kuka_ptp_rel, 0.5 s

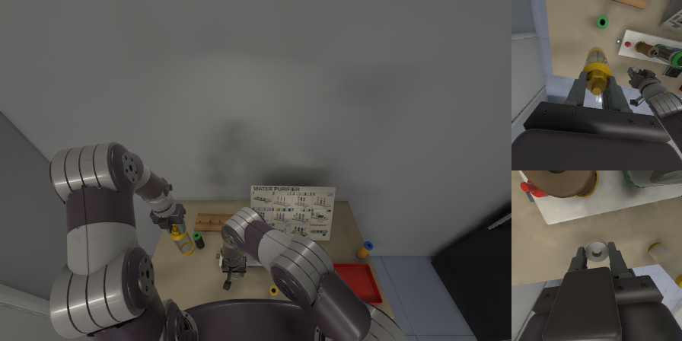R joints -46 67 29 73 -1 12 47, 328 89 85, -1 -1 -100, 0 -100 1, 42. L joints 18 17 30 104 1 29 162, 391 295 350, 0 -1 -100, 1 -100 1, 37. Torso joints 986. Base. Camera 24 3 1015, 71 0 -70, 1 -100 0

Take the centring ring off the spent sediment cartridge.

R: PTP_REL {A1 -0.01, A2 12.65, A3 -2.49, A4 -10.48, A5 0.03, A6 0.31, A7 -0.02}
R: GRIP(31.9)
L: PTP_REL {A1 0.02, A2 -0.05, A3 0.02, A4 0.06, A5 0.01, A6 -0.03, A7 -0.03}
L: GRIP(26.8)
